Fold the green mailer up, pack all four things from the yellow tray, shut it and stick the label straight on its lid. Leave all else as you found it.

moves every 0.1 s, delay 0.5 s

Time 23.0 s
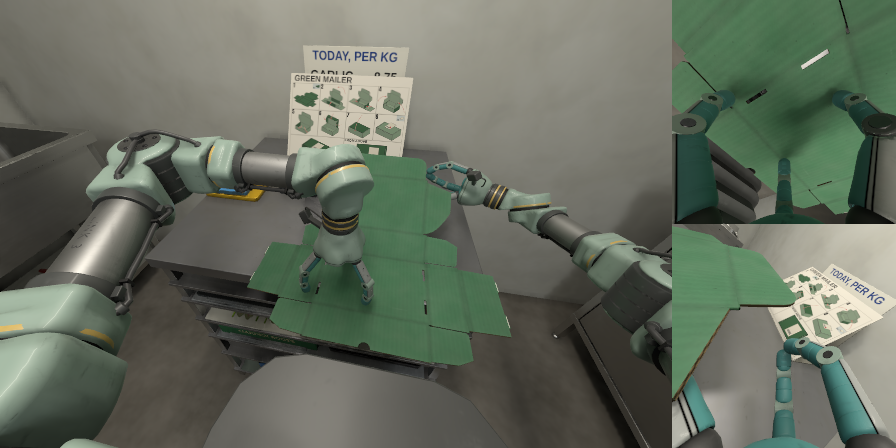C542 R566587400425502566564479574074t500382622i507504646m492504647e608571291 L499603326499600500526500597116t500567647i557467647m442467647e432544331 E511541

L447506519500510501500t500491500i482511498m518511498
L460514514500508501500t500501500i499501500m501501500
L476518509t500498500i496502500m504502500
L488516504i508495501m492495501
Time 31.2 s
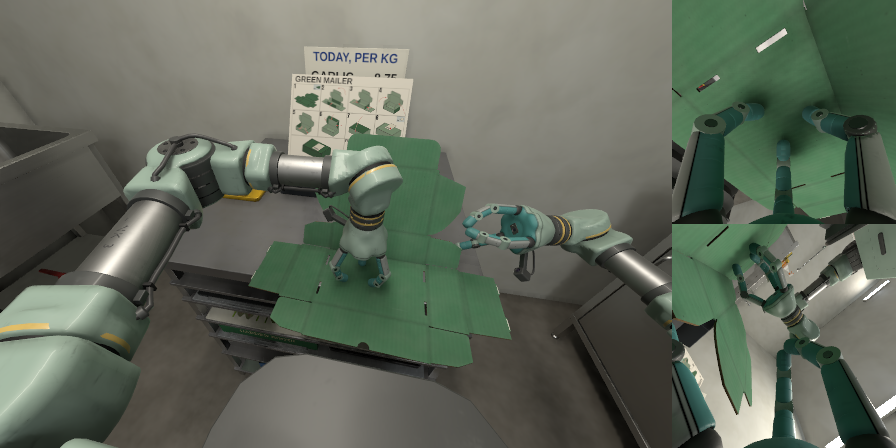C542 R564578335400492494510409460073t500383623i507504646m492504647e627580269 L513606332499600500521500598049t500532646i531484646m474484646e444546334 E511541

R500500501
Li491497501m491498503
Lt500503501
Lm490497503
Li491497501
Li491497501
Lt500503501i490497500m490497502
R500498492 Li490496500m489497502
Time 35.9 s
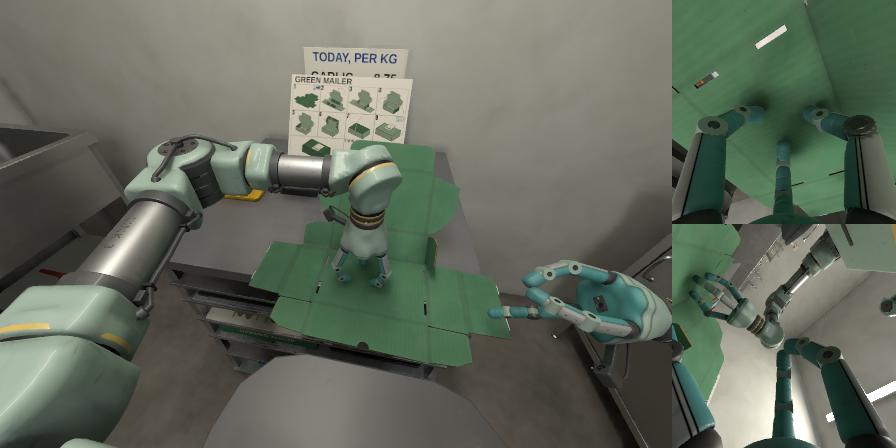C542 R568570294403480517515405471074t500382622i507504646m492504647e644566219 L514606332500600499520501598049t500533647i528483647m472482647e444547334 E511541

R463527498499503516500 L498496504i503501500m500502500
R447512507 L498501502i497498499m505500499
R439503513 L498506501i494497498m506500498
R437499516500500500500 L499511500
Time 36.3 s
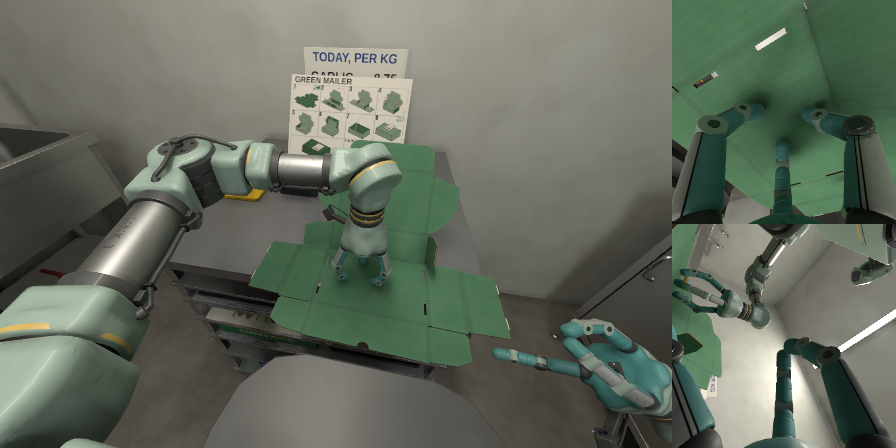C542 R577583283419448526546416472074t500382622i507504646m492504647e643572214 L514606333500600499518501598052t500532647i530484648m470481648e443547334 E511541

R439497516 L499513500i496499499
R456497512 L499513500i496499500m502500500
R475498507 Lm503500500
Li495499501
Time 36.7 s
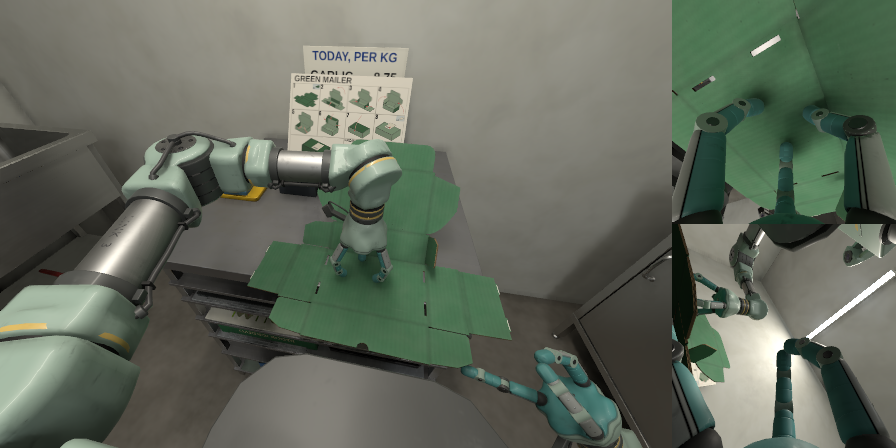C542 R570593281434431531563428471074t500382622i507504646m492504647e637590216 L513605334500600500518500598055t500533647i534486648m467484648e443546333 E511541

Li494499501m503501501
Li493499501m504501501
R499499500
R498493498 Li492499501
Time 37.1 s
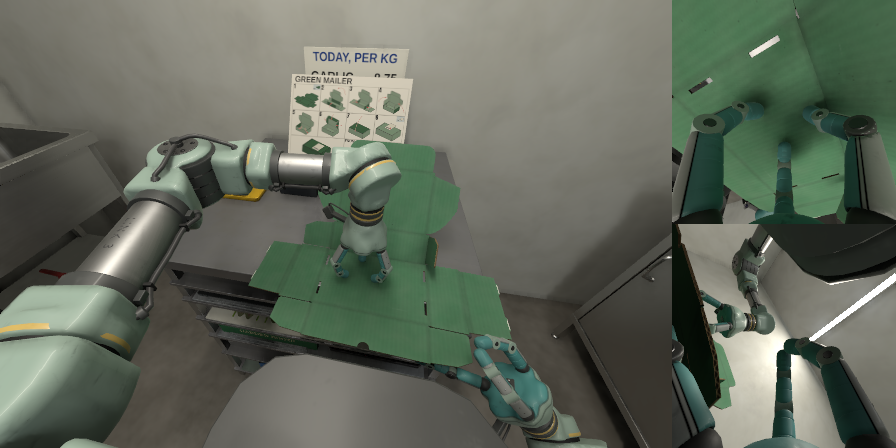C542 R551593286435430530563428471074t500382622i507504646m492504647e631601223 L514606335500600500518500598053t500533646i532484646m470483646e444547334 E511541

R497483494499501498500 Li491499501
R495472494498502496500 Lt500501501m505502501
R494464497497504494500 Li490499501
R493461504496505491500t500501501
R492460512495505489500 Li489498500m506502500
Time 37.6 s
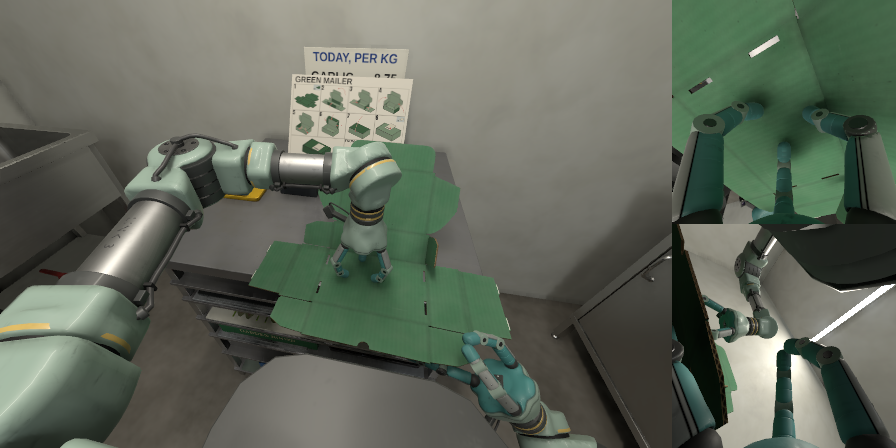C542 R549593287435431531563428471074t500382622i507504646m492504647e631602224 L514606335500600500518500598053t500533646i532484646m470483646e444547334 E511541

R491461520493504487500t500502502
R489464528491502484500t500502502 Li488498500
R488469534490499481500t500502502 Lt500502500m506502500
R487475538490496480500t500502502 Lm506502500
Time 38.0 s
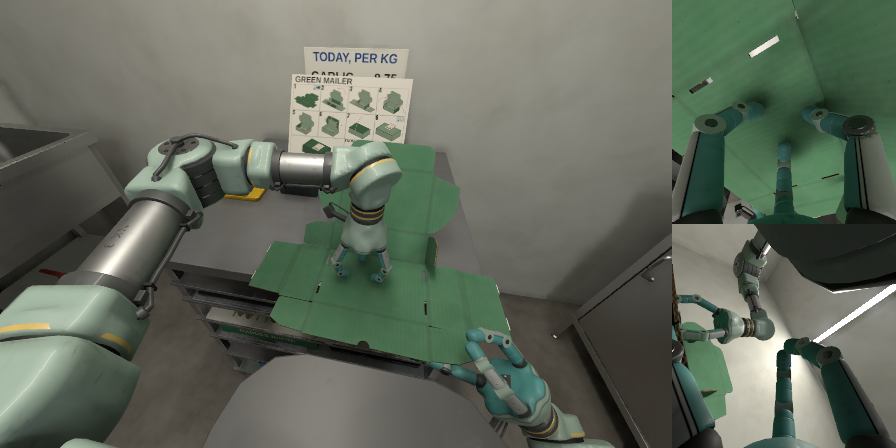C542 R548586286433434533560425471074t500382621i507504646m492504647e634597222 L514606335500600500518500598052t500533647i532484647m470483647e444546334 E511541

R488483540490494479500t500502502 Li494499500m506502500
R488490541491492480500t500502503 Li496499500
R488497541492491479500 Li498499500
R487504541493490479500t500504504 Li499499500m506501500
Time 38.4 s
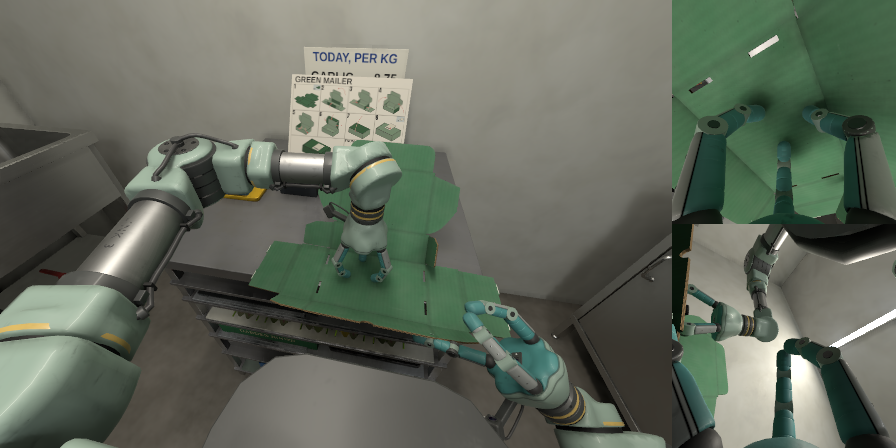C542 R545575291426447541547416474073t500383623i507504646m492504647e639587222 L514606335500600500518500598050t500533647i528483647m470483647e444546334 E511541

R489504527495493483500t500502502 Li500499501
R493498504499498491500t500499498 Lt500500501i501499501
R498494482503503501500t500497497e503501484
R503496470507506509500e503518468 Li502500502
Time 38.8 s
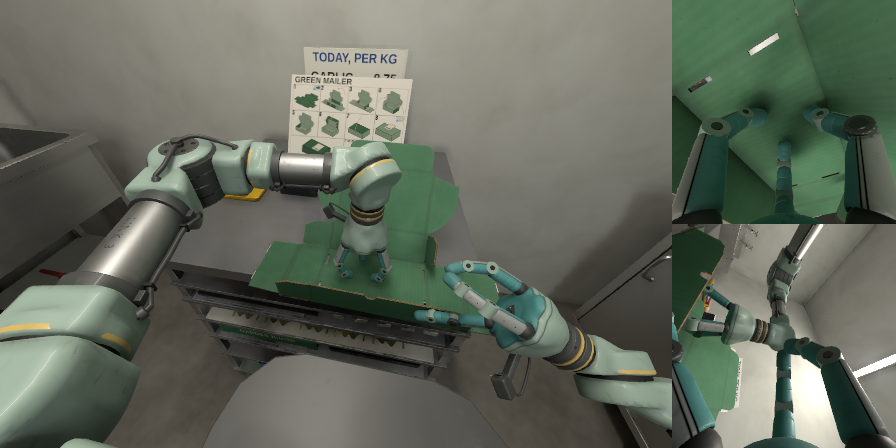C542 R541569303414470540528405488073t500383623i507504646m492504647e641577231 L514606335500600500518500598048t500534647i524483646m471484647e444547334 E511541

R507501467508508514500t500497497e501527462 Li503500501
R509507468509509516500t500499499 Li504500502
R510511468509509517500 Li505500502
R509514468509509517500 Li505501502
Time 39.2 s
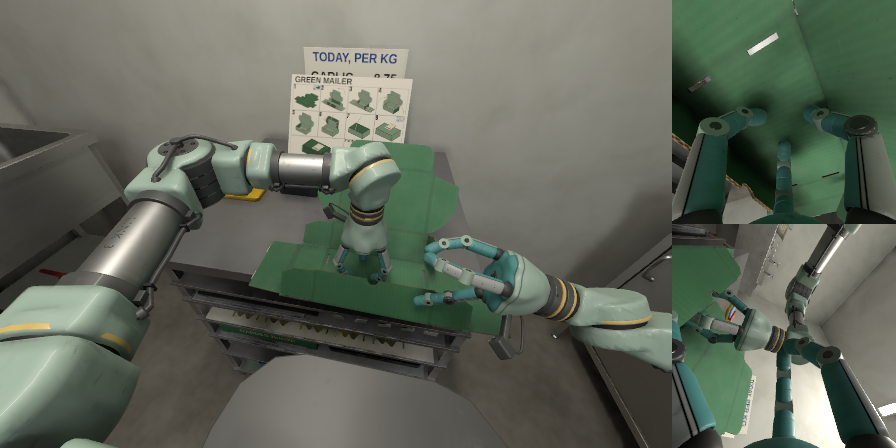C542 R537570311407488534512401498072t500386625i507504646m492504647e642567243 L514606335501600500518500598048t500533646i524483646m471484646e444547334 E511541

R508514474508507514500 Li506501502
R505509483505505509500 Li507501502
Li508501502m505502500
R499501498501501502500 Li508501502m504501500
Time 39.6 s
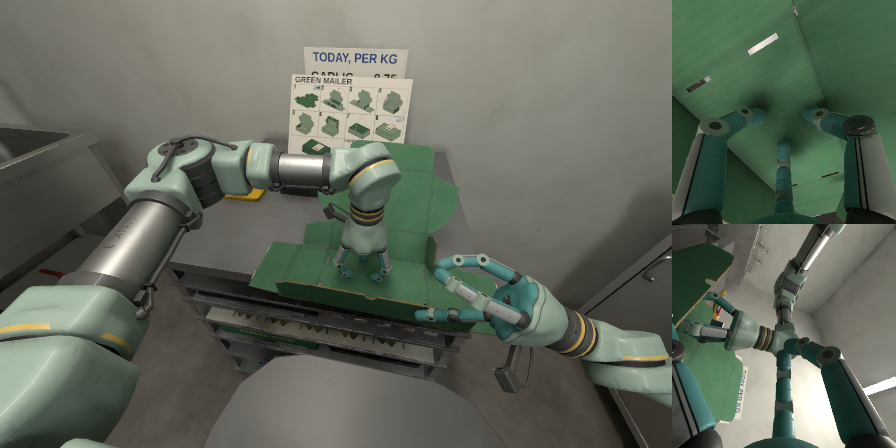C542 R539569301412475539523403490073t500383623i507504646m492504647e642574232 L514606335501600501517499598048t500533647i524483646m472483646e443547334 E511541

Rt500501501 Li509501503
Lt500501500i510501503
R499499500 Lt500501500m503501501
R500499499500500499500t500499499 Lt500500499i511501503
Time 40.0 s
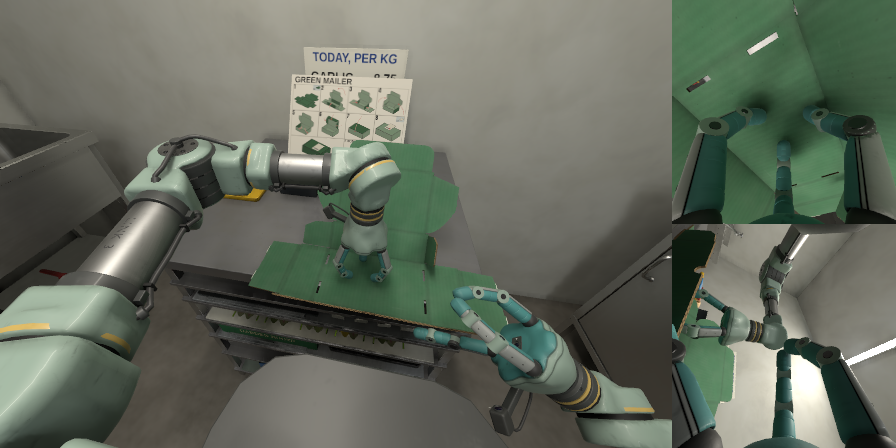C542 R542573293420458543537409480073t500383623i507504646m492504647e641581223 L514606335501600501517499598048t500533647i525483646m472483646e443547334 E511541

R506498494497499495500t500499499 Lt500499500i512501503
R512499490495499490500 Lt500499500
R518500489493498486500t500501500 Li512501503m502500501
R520504492492498484500 Li513501503m501500501
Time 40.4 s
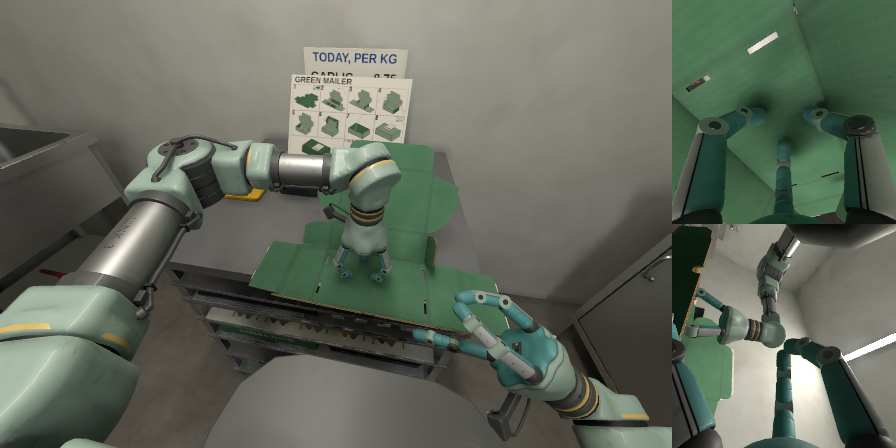C542 R542573292422456544539410479073t500384624i507504646m492504647e640582223 L514606335501600501517499598048t500533647i525483646m472484646e443547334 E511541

R521508500491497484500t500500499
R520511510491497485500t500495496 Li514501503
R520505523494497488500t500494495 Lm500500501
R518495533497496493500 Li515501503m500499501
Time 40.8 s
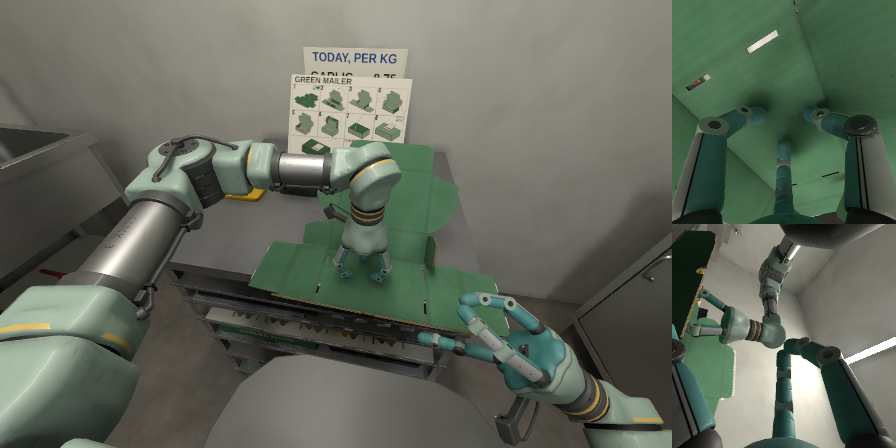C542 R544573290420460544535408481073t500383623i507504646m492504647e642578220 L514606335501600500517500598047t500533646i526483646m473484646e444547334 E511541

R512487541499493496500t500501500 Li516501503m499499501
R502484544499489498500t500501501 Lt500499501
R488484544498486497500t500500499 Li516500503
R475485542498484495500 Lm498499501
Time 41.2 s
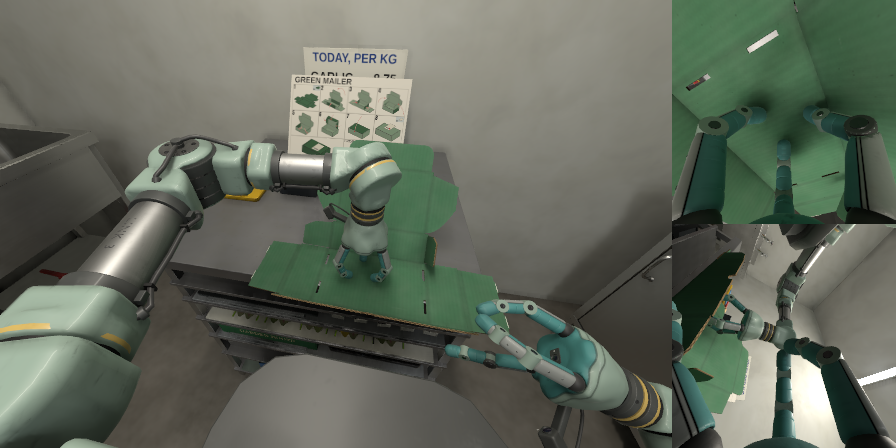C542 R550576290413479544519402490071t500386626i507504646m492504647e644564214 L514606335501600500517500598047t500533646i526484646m473484646e443547334 E511541

R462489534498484494500t500499499
R453492525498483494500
R449498512499484494500t500497498 Li511499503m498500501
R448503500499484494500 Lm497500501
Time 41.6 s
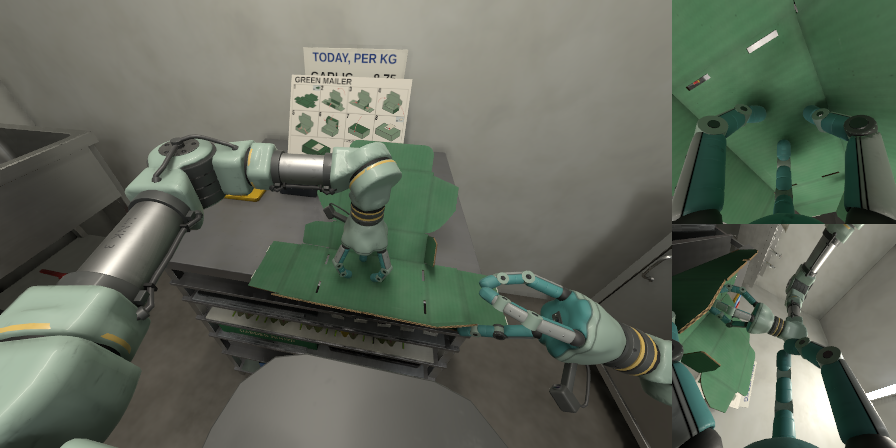C542 R555574301409485538513401494072t500385625i507504646m492504647e644566221 L514606335501600500517500598048t500533646i528484646m473484646e443547334 E511541

R452510488500484495500t500502502 Lt500501500i508498503
R458513481500485495500t500504504 Li507498503
R471512483500489497500t500502502 Li506498504
R486505491t500499500 Li505497504
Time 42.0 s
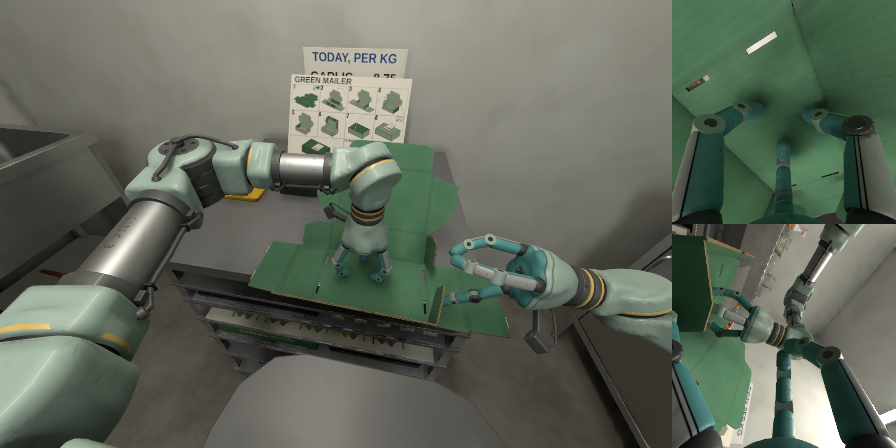C542 R545571312403491522509400498073t500384624i507504646m492504647e641571241 L514606335500600501518499598050t500532647i532484646m473483646e444547334 E511541

R508495506500504501500t500498498 Li505497504m498500502
R528486517499511503500t500497497 Lt500501500i504496503
R546482521500514504500t500499498 Li504496503
R556481517500513504500t500499499 Li504496503
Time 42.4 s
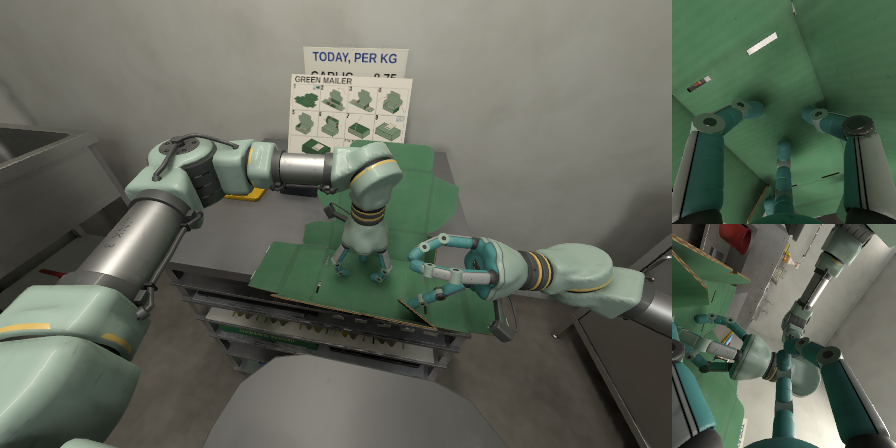C542 R530573309400497504503400500072t500385624i507504646m492504647e636572255 L514606335500600500518500598051t500532647i533485646m472483646e444546334 E511541

R560481511 Li503495503
R562481505t500498498 Li502495503m499499501
R562484495t500501500
R558489487t500501501 Li501494503
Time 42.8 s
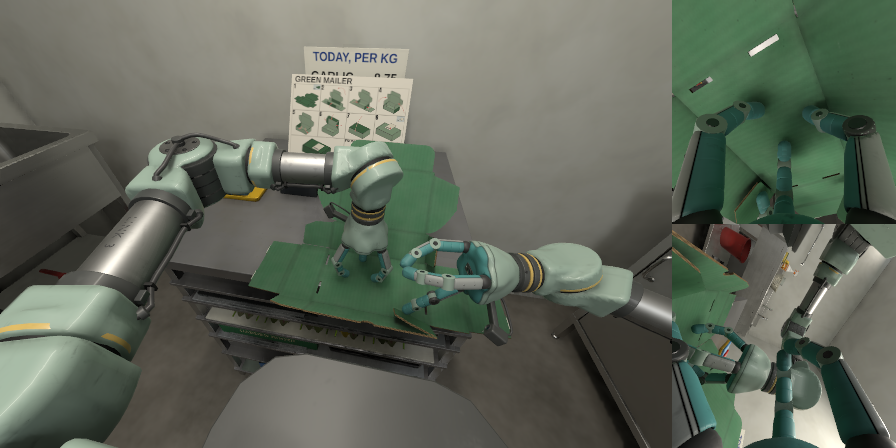C542 R530573309400498504502400500073t500384624i507504646m492504647e636572255 L514606335499600500518500598051t500533647i532485647m471484647e444546334 E511541

R541494486t500500501 Li501494503
R522497491t500497497 Li500494503
Rt500499499 Lm500499501
Rt500501501 Li499493503
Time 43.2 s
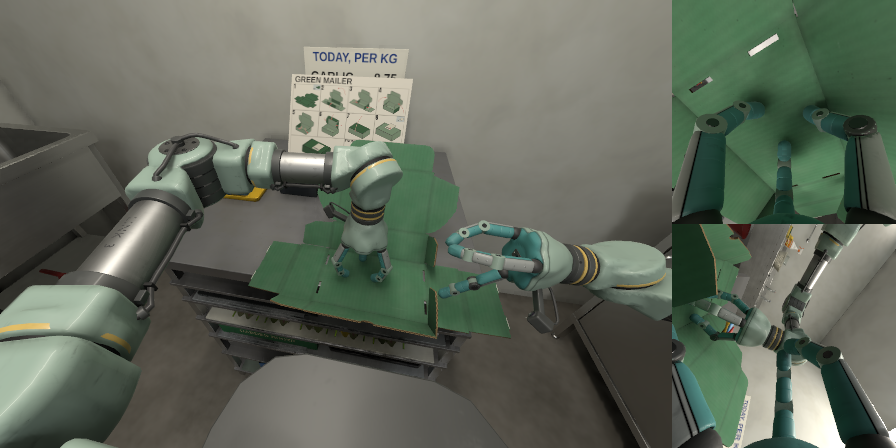C542 R549567314401494515505400499074t500383622i507504646m492504647e641568244 L514606335500600500518500598052t500533647i532485647m471484647e444546334 E511541

R500499500t500501501 Li499493502
Li498493502m501500501
Rt500499499
Rt500527521i509505500m491505500 L498513498i497493502
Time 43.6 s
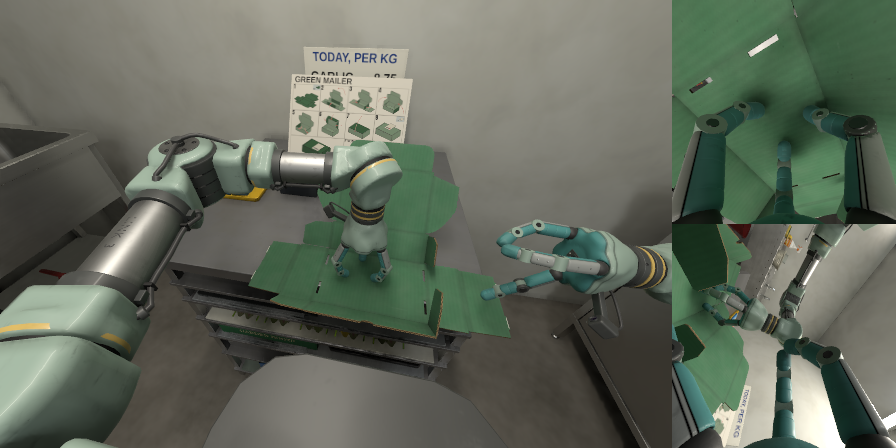C542 R564565310401494515506400499073t500383623i507504646m492504647e643564235 L514606335499600500518500598052t500533647i532485647m471483647e444546334 E511541

Rt500529521 Lm502500501
Rt500526518i509506500m491505499
Rt500517507i512507501m489506500 Li496492502
Rt500515504i513508501m488507501
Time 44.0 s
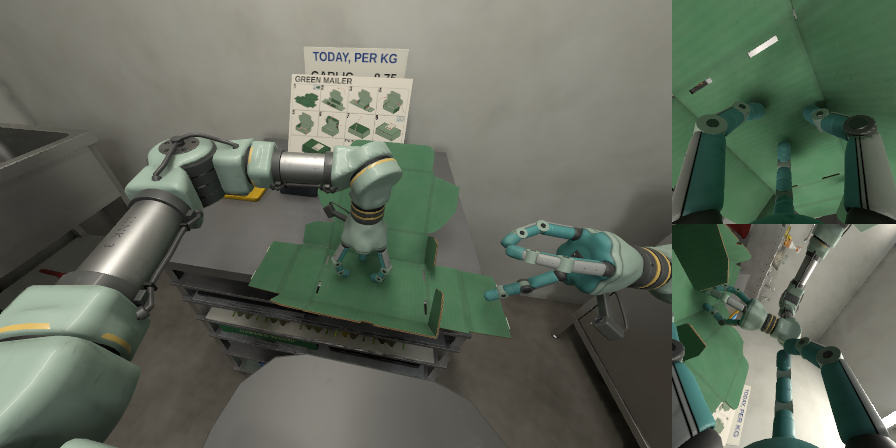C542 R565565310401494515506400499073t500384623i507504646m492504647e644564234 L514606335499600500518500598052t500533647i531484647m470483647e444546334 E511541

Rt500512503i514508502m486508502 Li495492501m503501500
Rt500514502i514508501m486508501
Rt500514501i514508500m486508500 Li494492501
Rt500513500i514508499m486508499
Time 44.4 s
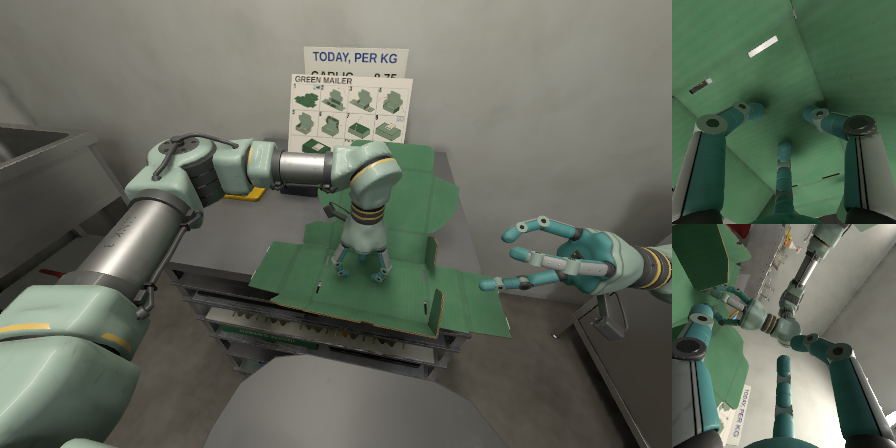C542 R565565310401494515506400499067t500412644i516509646m484509646e644564234 L514606335499600500518500598052t500533647i531484647m470483647e444546334 E511541

Rt500513499i511506499m488507499 Li493492501
Rt500511498i507504499 Lm504501500
Li492491501
hold
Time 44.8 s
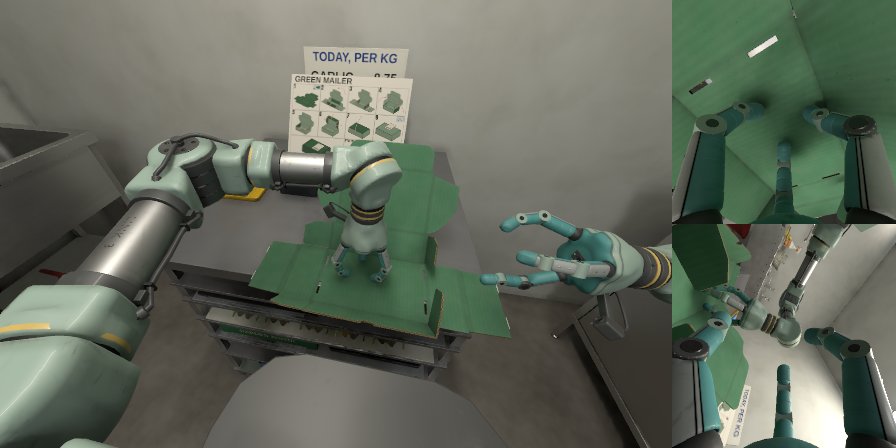C542 R565565310401494515506400499080t500430649i532519648m468518648e644564234 L514606335500600500518500598052t500533647i531484647m470483647e444546334 E511541

Li491491501m505502500
R498502498500501500500
R497515489498505501500 Lt500499500
R496531479496510502500 Li493493501
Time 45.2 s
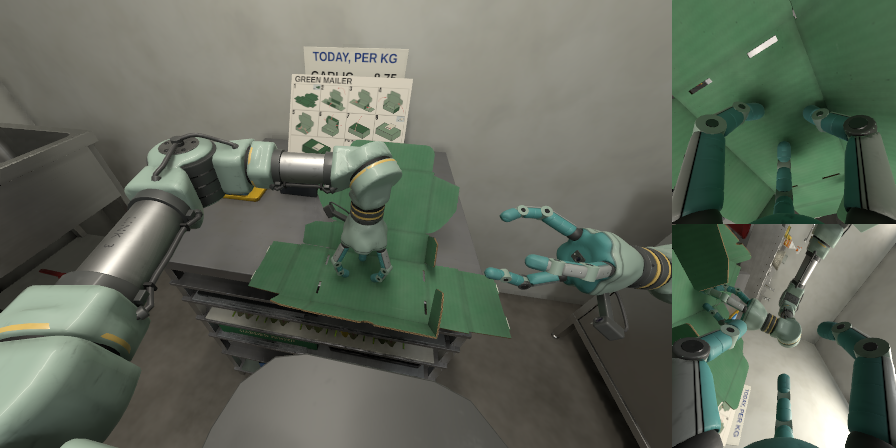C542 R565565310401494515506400499088t500446647i544526647m455525647e644564234 L514606335500600500518500598052t500533647i531484647m470483647e444546334 E511541

R495543470494514503500 Li495495501m506502500
R494549466493516503500 Li496495501
R494550465493516503500
R493551466493516503500 Li500499501
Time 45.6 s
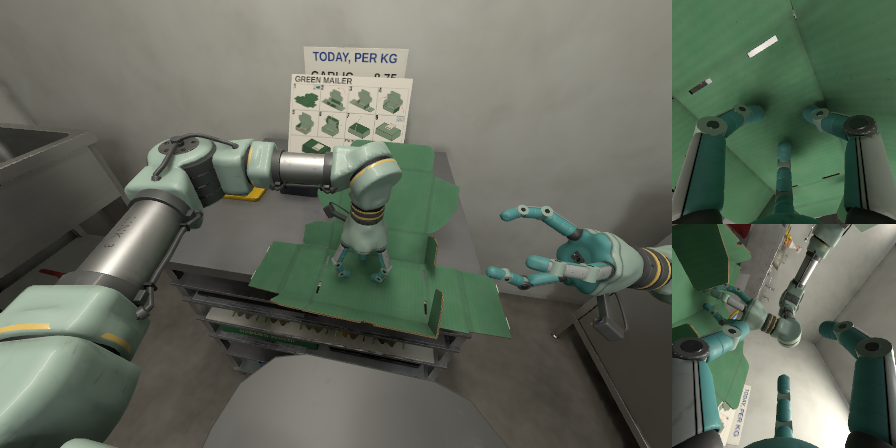C542 R565565310401494515506400499088t500448647i545526647m455526647e644564234 L514606335500600500518500598051t500533647i528481647m470483646e444546334 E511541

R493551466493516503500 Li501501502m505501501
R493551466493516503500 Li503502502
R494551465493516503500 Li504503502
R494550466493516502500 Li504503502
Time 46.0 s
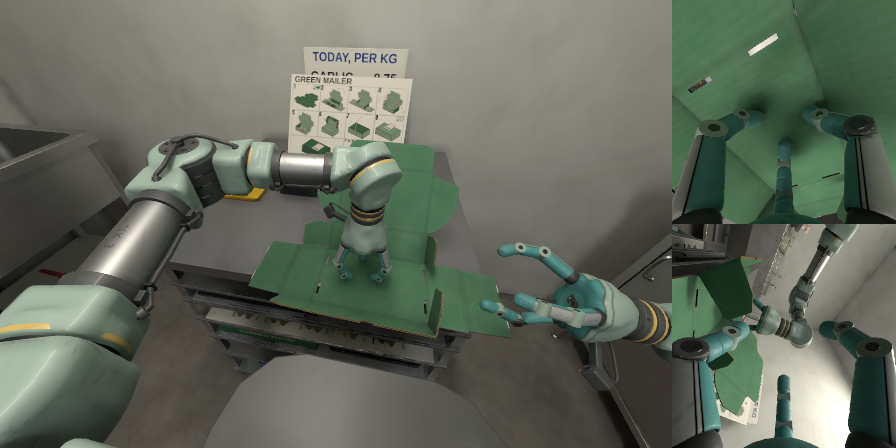C542 R564578301405492530510401504089t500448647i545526647m454526647e645564223 L514606335500600500518500598049t500533647i523478646m471484646e444546334 E511541

R495550472494515502500 Li505503502
R496548480495513501500 Li506504502m503500500
R499544496e496526509 Li506505502
R501536510498504500500 Li507505502m503499500
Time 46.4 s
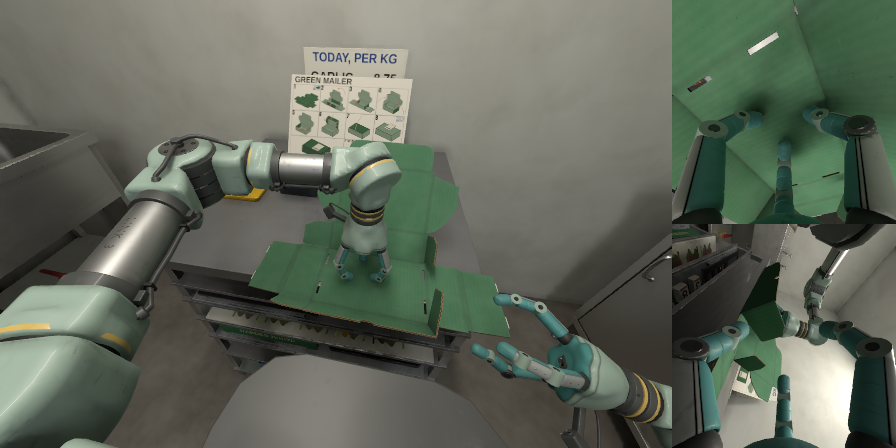C542 R562595291412491547515402509089t500448647i545526647m454526647e644563213 L514606335501600500518500598048t500533647i523478646m472484647e444547334 E511541

R504524522 Li508506502m502499500
R505510527 Li509507502
R505490521 Li510508503
R504471513 Lt500500501m502498501
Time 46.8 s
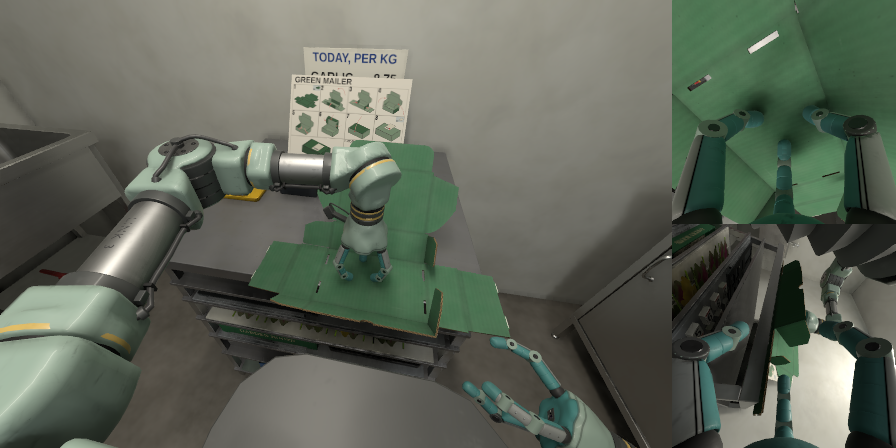C542 R561611283421492561520403513089t500448647i545526647m454526647e644567211 L514606335501600500517500598048t500533647i524478646m473485647e444547334 E511541

R503458508502496498500 Li509506503m501498501
R502452508504491496500 Li510506503
R500454512507485494500m500501500 Li509506502
R497457516508480493500m501503500 Lt500501500i509505502
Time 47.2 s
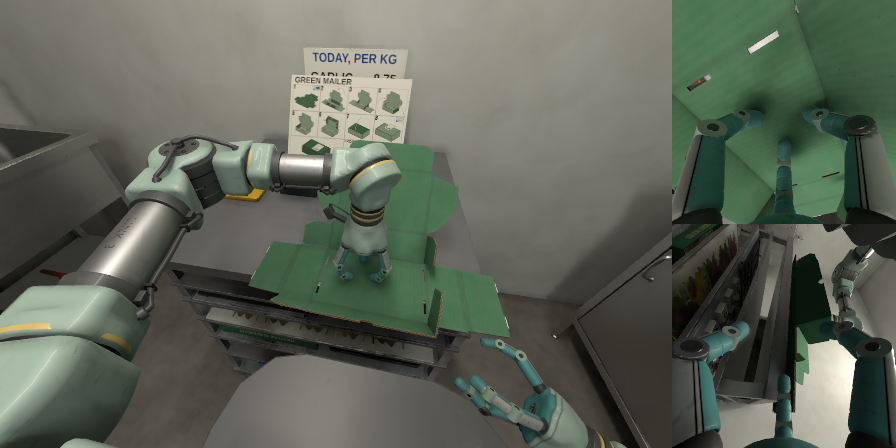C542 R563619289423493563520403513089t500448647i545526647m454526647e642574215 L514607335500600500517500599048t500533646i524479646m473484646e443547334 E511541

R494462523509477492500m501505500 Lm500498501
R491466530509476491500m501507499 Li507502502
R488472537508478491500
R484478541507482492500m498504499 Lm500497501
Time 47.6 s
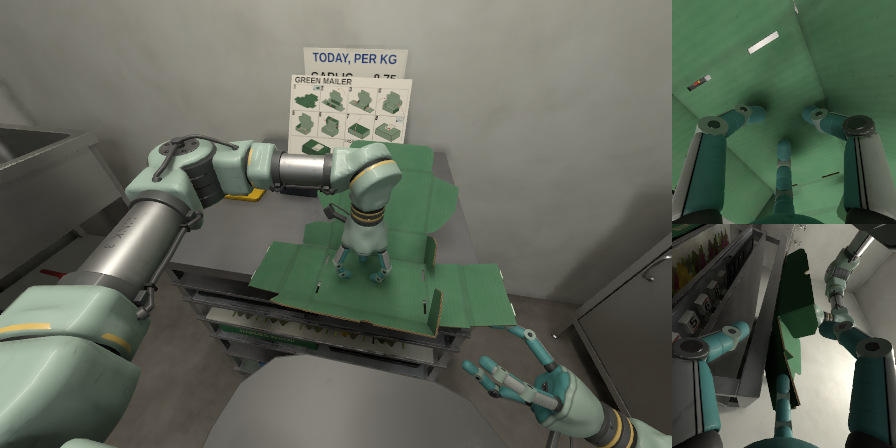C542 R564607292419493558517402512088t500448647i545526647m454524647e644568214 L514606335500600500517499598048t500532647i528484646m473484646e444547334 E511541

R481483543505488495500m496501500 Li505500502
R479487544503493497500m494496501 Li505499503
R478490543501496497500m494492502 Lt500502501i504499503m499497502
R476492540500498496500m496490502 Li504498503
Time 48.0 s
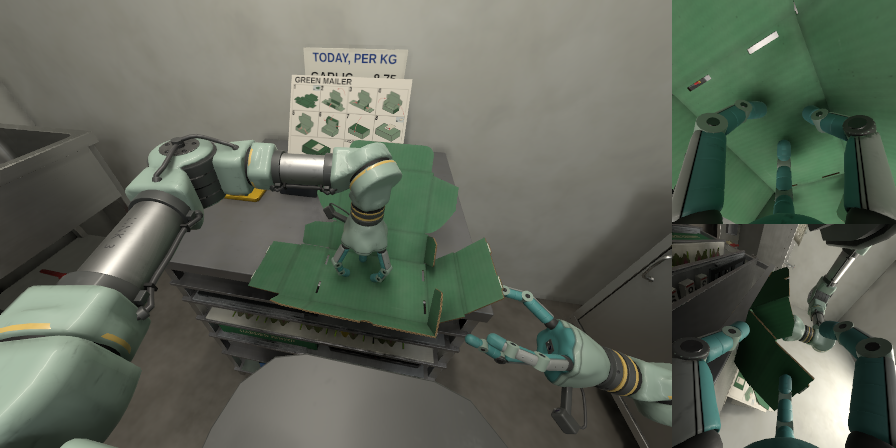C542 R562595299407495536507400505088t500448647i545526647m456528646e644566219 L514607335500600500518500598049t500532646i532488646m472484646e444547334 E511541

R476494530498499489500m500491502
R478495519496500483500m505496501e497476527 Li503497503
R484495510496501485500m509503499 Li503496503
R491497504498501490500m510510497 Lt500503500m498497501
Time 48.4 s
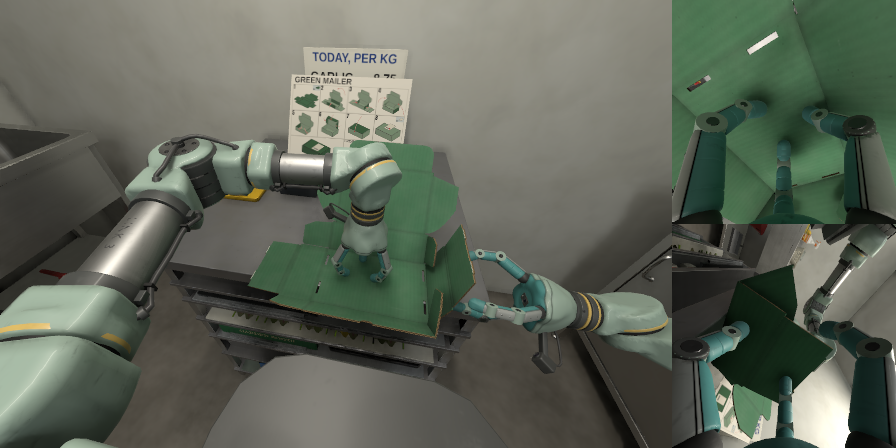C542 R556590312403499523501400500090t500448647i545526647m453528646e642571235 L514607335500600500518500598049t500532646i532488646m472484646e444547334 E511541

Rm507514496 Li503495503
Rm503516495 Li502494503
Rt500499500m496505499
Rm494496502 Li502493503
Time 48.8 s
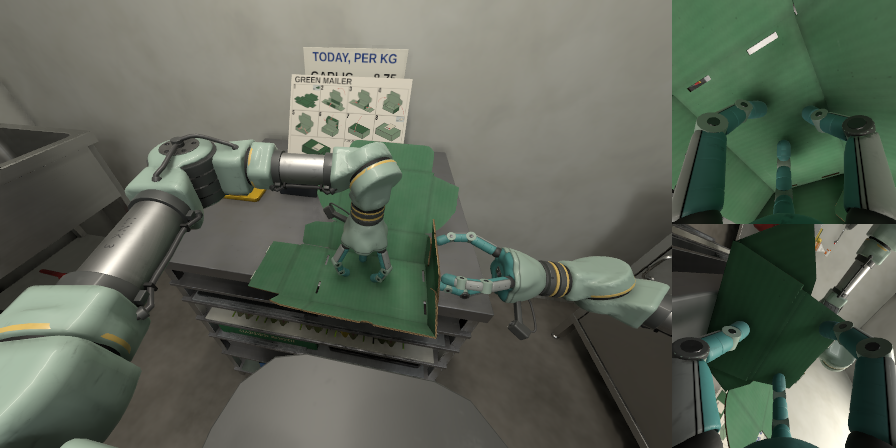C542 R549588321403511521489401502088t500448647i545526647m453519648e640570248 L514606335500600500518500598049t500532647i531488646m472484647e444547334 E511541

Rm494491503 Lt500501501i502492503
hold
R511498498500500502500t500509500i493496500m506492501 Lt500500501i501491503
R532497493501500506500t500512500i490494500m510492500 Li501490503m500499502
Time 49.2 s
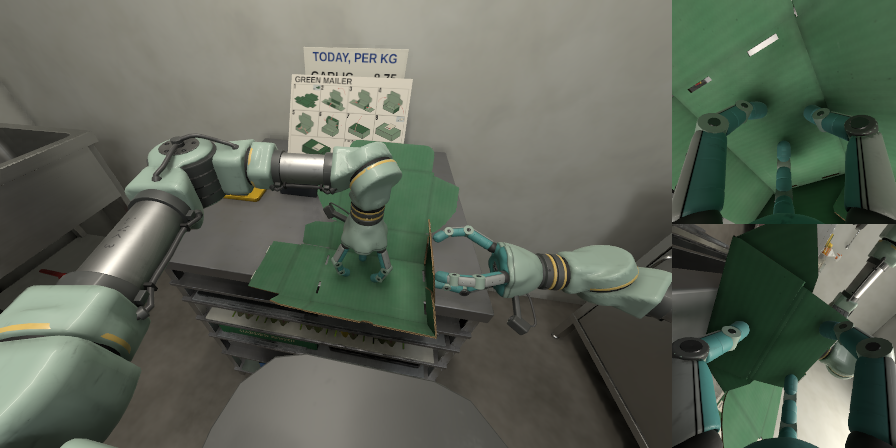C542 R548588322404517522483401504088t500448647i546526647m462535644e640565249 L514606335500600500518500598051t500534646i531488646m471483646e444547334 E511541

R552495488502500510500t500512500i490494500m510493500 Li501490503
R564492485503500512500t500506499i492495499m507495499 Li500489503
R563483484502500507500t500519495i476486492m524486492 Lt500501500
R554471485500500497500t500531489i463479482m537479482 Li500488502m500500501
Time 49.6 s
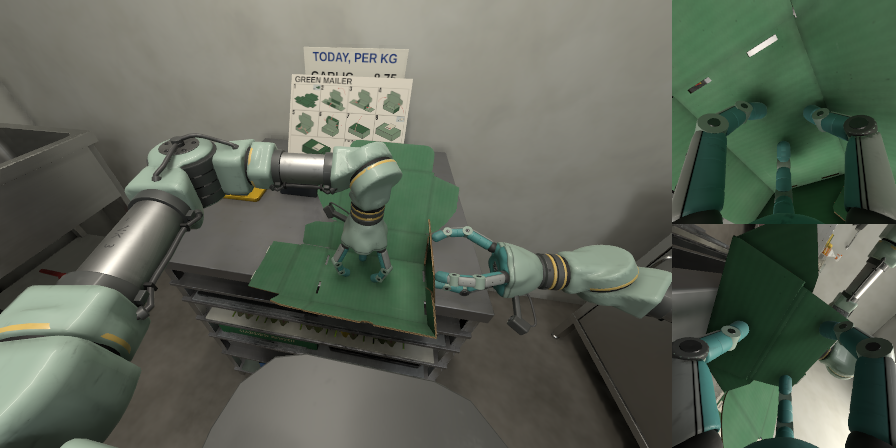C542 R548588322404517521483401504089t500447646i545526646m455527646e640565249 L514606335500600500518500598051t500534647i530487646m471483646e444546334 E511541

R539459486497500485500t500529489i466481483m534481483 Li499487502
R524449488495500476500t500486505i516509507m484509507 Lm500501501
R507449492493500470500 L497506497i499486502
R490454497492500467500i525516510 L497493497
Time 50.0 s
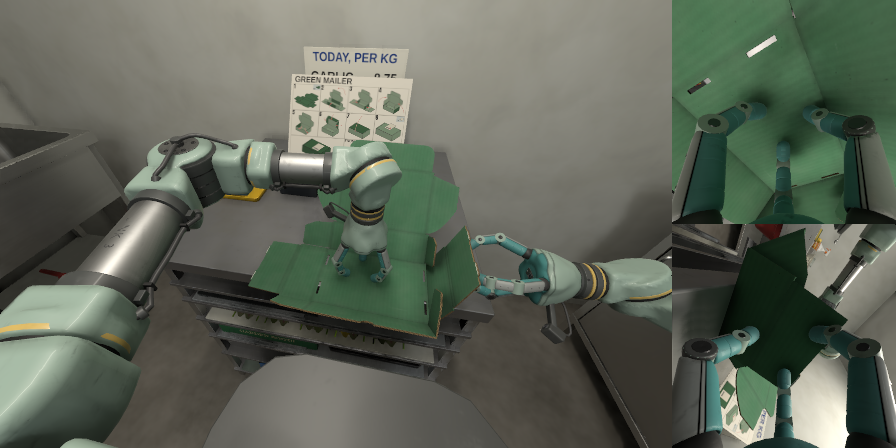C542 R564586318403507522493400502062t500461646i534519646m466520646e642566241 L514606335500600500518500598051t500533647i530486647m471482647e444546334 E511541

R472465504492501465500t500492501 L493479497i499488502m500501501
R455475509493501465500t500499499 L485465497t500499500
R443482511493501465500e481455561 L474456496i500505499m501501499
R436487512493501465500t500499500 L462455495i500510499
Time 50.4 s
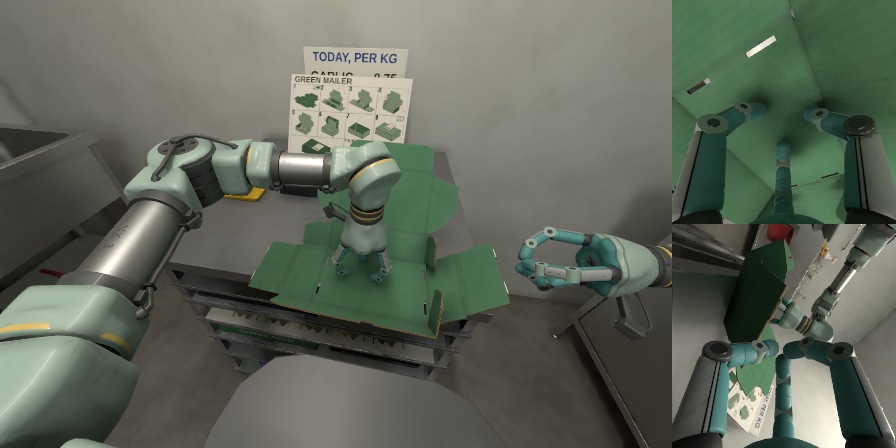C542 R577574314405523521478403505021t500477643i515508641m485508641e644558232 L514606335500600500518500598051t500533647i530486647m471482647e443546334 E511541

R435492513493501465500 L452460497i500510498
R436498514493501465500 L446467503
R439508515493501465500 L442475511i500502499
R443519516493501466500 L441482517
